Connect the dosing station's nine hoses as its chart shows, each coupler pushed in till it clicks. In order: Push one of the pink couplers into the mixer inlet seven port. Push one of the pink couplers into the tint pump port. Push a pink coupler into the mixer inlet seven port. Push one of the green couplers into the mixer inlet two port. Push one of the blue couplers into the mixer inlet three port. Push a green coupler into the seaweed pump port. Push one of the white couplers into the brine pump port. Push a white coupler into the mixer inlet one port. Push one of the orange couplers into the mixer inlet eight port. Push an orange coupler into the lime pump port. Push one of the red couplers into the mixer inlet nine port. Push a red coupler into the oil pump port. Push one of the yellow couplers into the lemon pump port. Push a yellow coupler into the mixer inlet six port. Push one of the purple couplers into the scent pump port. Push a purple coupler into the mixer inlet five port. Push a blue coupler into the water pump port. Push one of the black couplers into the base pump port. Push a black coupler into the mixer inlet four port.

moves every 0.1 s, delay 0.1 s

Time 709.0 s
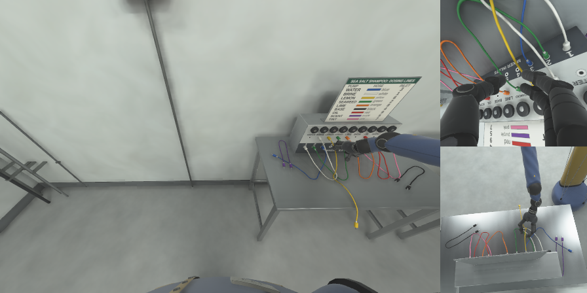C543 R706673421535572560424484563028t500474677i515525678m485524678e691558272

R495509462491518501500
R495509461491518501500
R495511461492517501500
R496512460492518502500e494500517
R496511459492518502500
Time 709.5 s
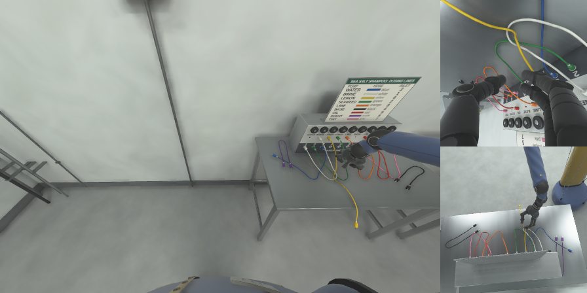C543 R704680400548580536449492585028t500474677i515525678m485524678e690559274

R496510459492518503500
R496511458492518503500
R496511459492518503500
R496511460492518504500
R496511461493518505500e496503511
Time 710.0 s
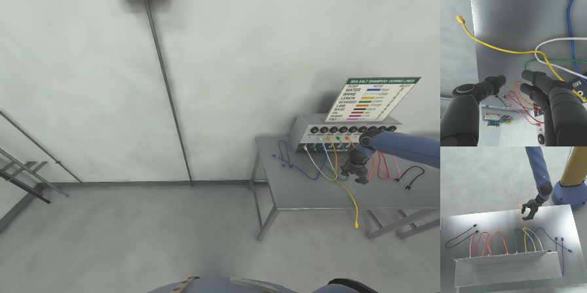C543 R702687377550586510478501598028t500474677i515525678m485524678e689560277

R497511461493518505500e497502509
R497509465493518505500e496502511
R497507471494518505500e496503511
R498504482495515505500e495504513
R499501492496510504500e495504513
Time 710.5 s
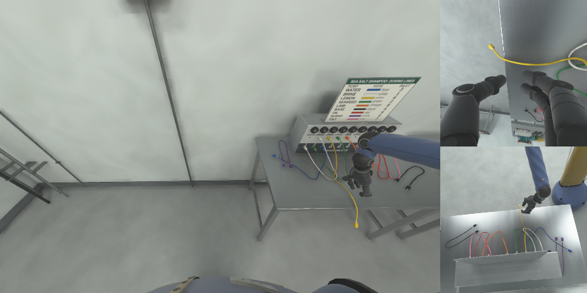C543 R701693359540590487509510599028t500474677i515525678m485524678e688560280

R499499498498506502500e496503510
hold
hold
hold
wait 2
R500498499
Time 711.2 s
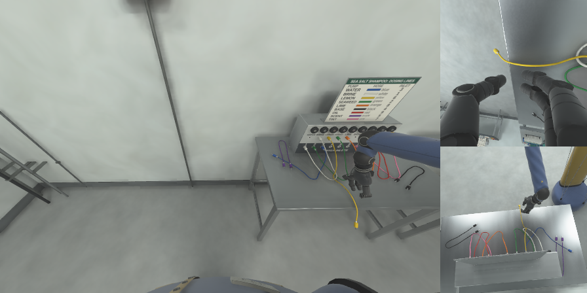C543 R701693358537591482516513598028t500474677i515525678m485524678e687561282

hold
hold
hold
B502499500
B510493500
B520484500
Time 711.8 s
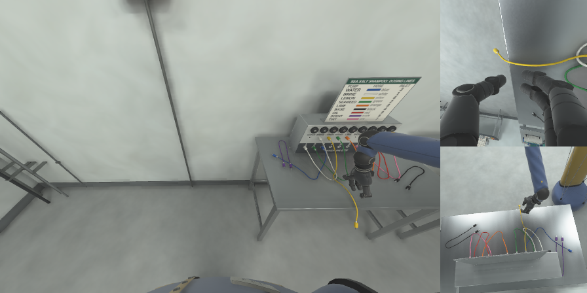C543 R701693358537591482516513598028t500474677i515525678m485524678e688561283

B528476500
B534471500
B538468500
B539467500
B536470500
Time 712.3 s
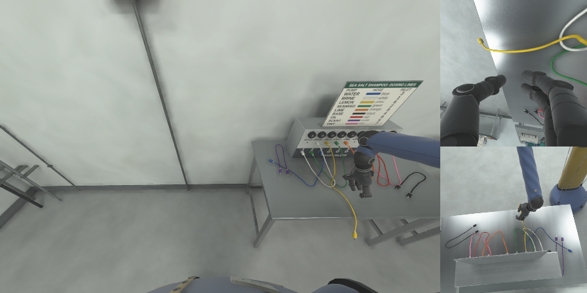C543 R702694359537591481516513598028t500474677i515525678m485524678e687561283

B530475500
B522482500
B512490500
hold
hold
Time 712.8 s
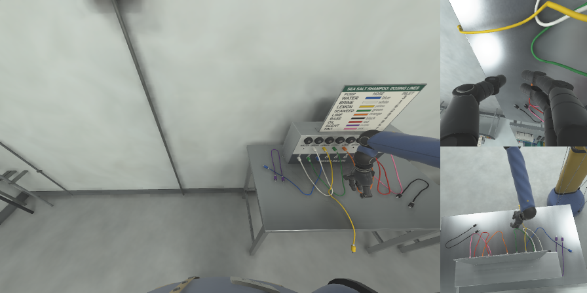C543 R700693357537591482516513598028t500474677i515525678m485524678e686560280

hold
hold
hold
hold
hold
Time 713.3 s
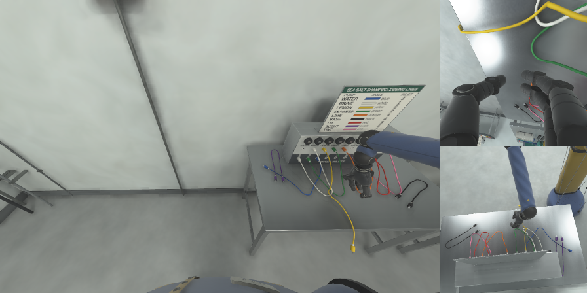C543 R701693358537591482516513598028t500474677i515525678m485524678e688561283

hold
hold
R499498498500501500500
R499500498499504501500
R498502496498508503500
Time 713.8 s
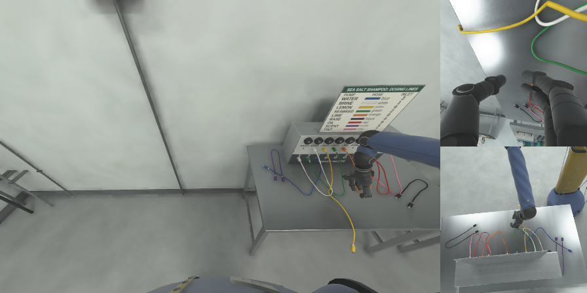C543 R701693358537591481516513598028t500474677i515525678m485524678e687561282

R497509488497512505500
R496516479497516506500
R496516470497518507500
R496512464498518507500
R497509460498517507500
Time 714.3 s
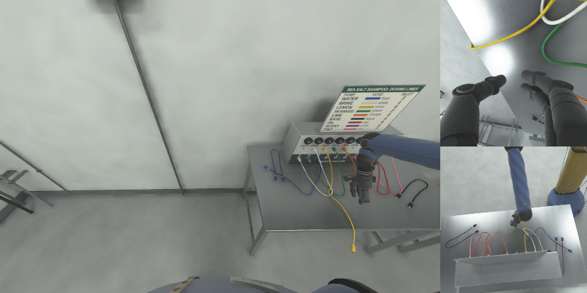C543 R699700347520593469541521589028t500474677i515525678m485524678e688564281

R498508459498517508500
R498508458499518508500
R498508457499518508500e508500476
R498508457500518508500e508499474
R498508457500518509500e507499471
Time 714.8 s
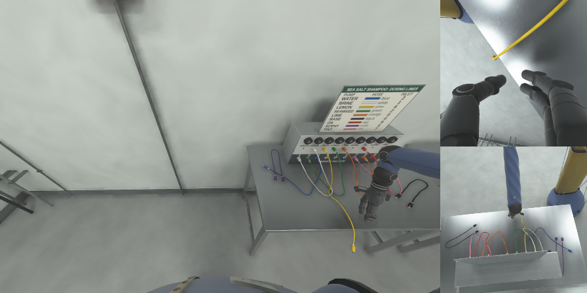C543 R698705328498593464562530573028t500474677i515525678m485524678e691564270

R499508454501518509500
R499509455502517508500
R499511455502517508500
R497515457502518508500
R496523462503518507500
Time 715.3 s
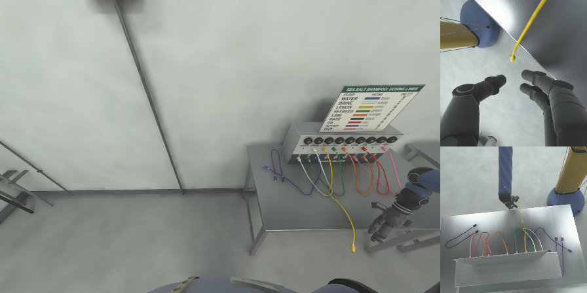C543 R696711305474592470577539551028t500474677i515525678m485524678e695562250

R495530469503516507500
R493536482503512505500
R492537495503508503500
R494529500502505502500
R495519501501503501500
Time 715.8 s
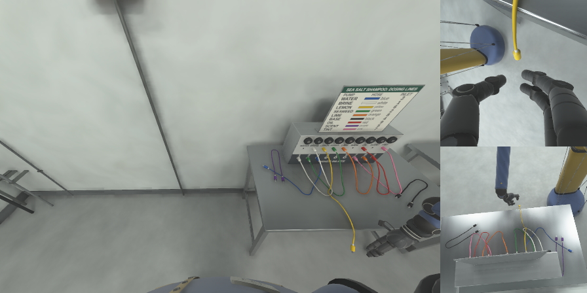C543 R693730293457588482583547531028t500474677i515525678m485524678e695566248

R497509500
hold
hold
hold
hold
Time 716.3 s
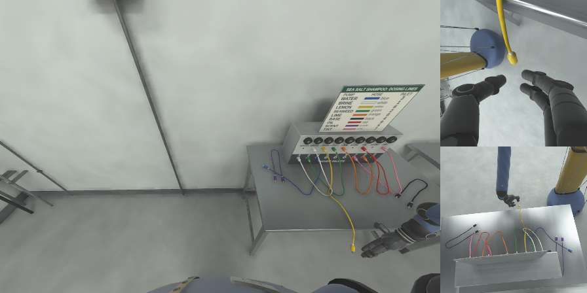C543 R692734293456588483583547530028t500474677i515525678m485524678e695567249

hold
R499499500
R500499501
hold
R499498499
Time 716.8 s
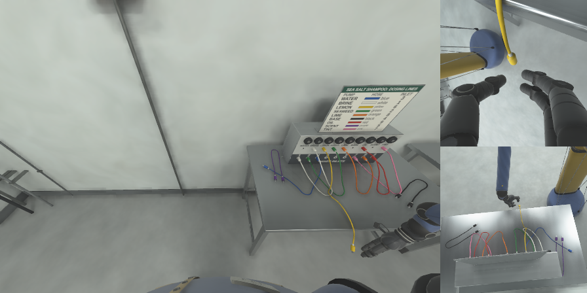C543 R693734294456588483583547530028t500474677i515525678m485524678e695567250

hold
hold
R497500502t500502499m500499500
R494501505500501500500t500506498i500496499m500496499
R491503507t500502500i500499500m500499500
R490504508t500505499i500496499m500496499
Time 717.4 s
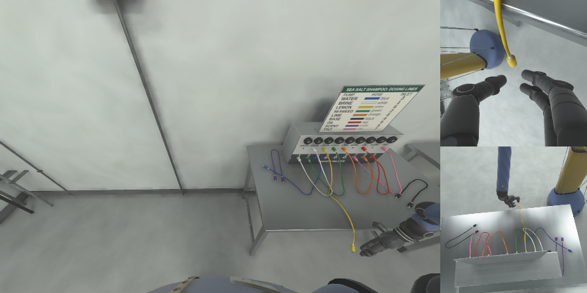C543 R692735295456588483583547530025t500476676i515524678m485523678e695567250

R490504509499501500500t500499501i500500501m500500501e496506517
R491503508
R492502507
R492503503
R494501503t500499500
